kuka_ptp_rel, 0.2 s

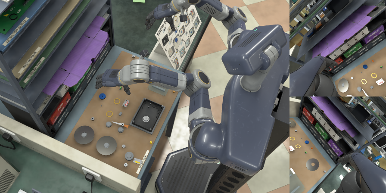R joints 68 72 -53 109 74 -94 10, 459 -293 1196, 0 0 -100, 95 33 0, 96, tips 15 -12 123, 21 106 124, 4 106 125, -13 107 122, -28 104 102. L joints -62 78 53 104 -65 -97 -28, 494 85 1220, 0 0 -100, -100 0 0, 96, tips 15 12 123, 21 -106 124, 4 -106 125, -13 -107 122, -28 -104 102. Torso joints 692. Base. Camera 129 654 2359, 18 -45 -88, -91 -42 3

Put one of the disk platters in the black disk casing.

R: PTP_REL {A1 1.56, A2 -5.49, A3 -4.48, A4 5.11, A5 1.41, A6 2.56, A7 -6.91}
L: PTP_REL {A1 0.01, A2 -0.02, A3 0.03, A4 -0.09, A5 0.02, A6 0.06, A7 0.07}
